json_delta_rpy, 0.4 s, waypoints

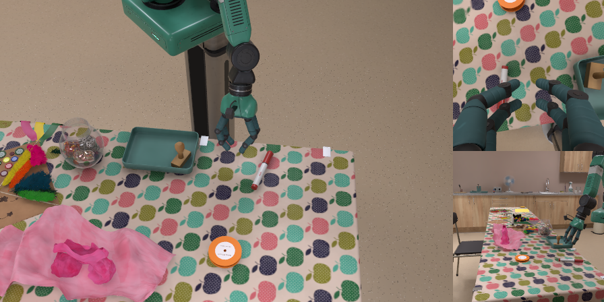R 183 516 94, 28 27 -92, 57 -82 -6, 23, tips 18 -20 146, 18 19 145, -18 19 146, -18 -19 146. Camera 722 1180 1099, -39 -51 -77, -79 61 -1

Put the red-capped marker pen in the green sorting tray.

{"arm": {"position": {"x": -43.2, "y": 53.8, "z": -29.2}, "rotation": {"roll": 1.8, "pitch": 1.9, "yaw": -5.9}, "grip": 0.21, "thumb": {"thumb_x": 0.0, "thumb_y": -1.3, "thumb_z": 1.0}, "index": {"index_x": 0.0, "index_y": 2.0, "index_z": 1.0}, "middle": {"middle_x": 0.0, "middle_y": 2.0, "middle_z": 1.0}, "ring": {"ring_x": 0.0, "ring_y": -2.0, "ring_z": 1.0}}}
